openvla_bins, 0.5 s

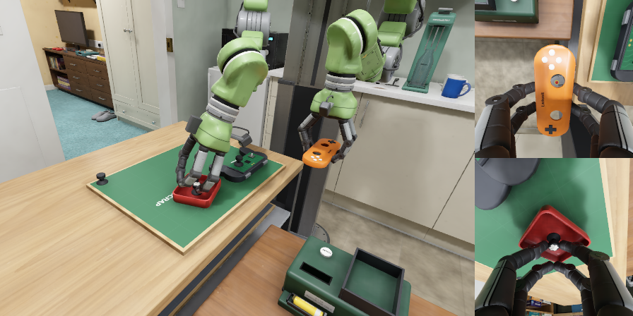R -98 50 537, -43 87 26, 43 45 -78, 15, tips 18 -15 146, 18 16 146, -18 6 144, -18 -8 144. L 207 -18 629, -6 88 47, -82 -31 47, 49, tips 18 32 146, 18 -33 146, -18 -33 146, -18 33 146. Base. Camera 346, 6 -88 -47

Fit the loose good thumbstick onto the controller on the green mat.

120 109 118 129 124 123 77 128 117 128 128 139 128 128 144 130 128 114 130 128 128 128 128 128 128 69 128 128 128 128 128 128 128 128 128 128 128 128 128 128 128
